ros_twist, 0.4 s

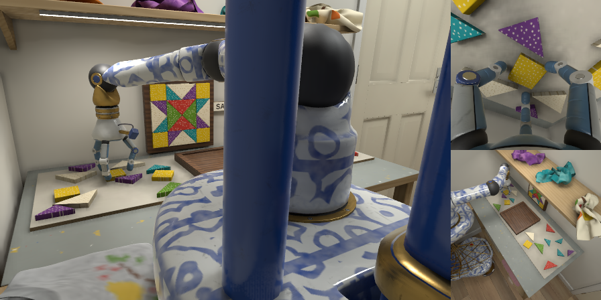R 620 171 32, 1 0 -100, -6 100 0, 73, tips 0 -44 147, 38 22 147, -38 22 147. Base. Camera -238 275 339, 84 -45 -29, -47 -88 2

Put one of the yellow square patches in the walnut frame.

twist: {linear: {x: -0.001, y: -0.002, z: -0.009}, angular: {x: 0.00, y: 0.00, z: 0.00}}
gripper: {position: 0.072}
thumb: {thumb_x: 0.000, thumb_y: 0.000, thumb_z: 0.000}
index: {index_x: 0.000, index_y: 0.000, index_z: 0.000}
middle: {middle_x: 0.000, middle_y: 0.000, middle_z: 0.000}
cmd_vel: {linear: {x: 0.000, y: 0.000}, angular: {z: 0.000}}
